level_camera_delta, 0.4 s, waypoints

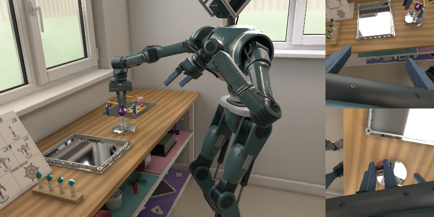R -219 474 1417, 1 99 -14, -100 1 -1, 15. L 39 305 1170, -69 68 23, 53 27 80, 110. Base. Camera 660, -1 33 94, 100 3 0

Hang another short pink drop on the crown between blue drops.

R480512511500500501485 L500500500 B500500500
